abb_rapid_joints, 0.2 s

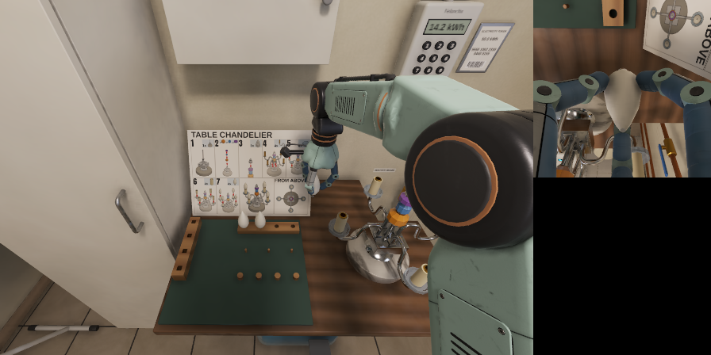R joints -8 22 76 -1 72 38, 530 73 196, 0 1 -100, 87 -50 0, 28, tips 0 -22 146, 20 12 146, -19 11 146. Torso joints 220. Base. Head 0 41. Camera 59 210 636, 75 0 -66, 0 -100 0
MoveAbsJ [-7.9,22.3,76.2,-1.1,71.8,38.1], vmax, fine, tool0;
g_MoveTo 28.5;
Set_thumb [0.0,-22.1,145.7];
Set_index [20.0,11.6,145.9];
Set_middle [-18.6,10.8,145.7];
Set_torso [219.7];
Set_base [0.0,0.0,0.0];
Set_head [0.0,41.0];

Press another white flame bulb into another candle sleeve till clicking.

MoveAbsJ [-3.1,22.1,71.9,-0.6,76.5,33.1], vmax, fine, tool0;
g_MoveTo 13.5;
Set_thumb [0.0,-5.5,137.6];
Set_index [-1.4,-1.3,133.4];
Set_middle [2.1,-1.2,134.1];
Set_base [-0.2,0.2,0.0];
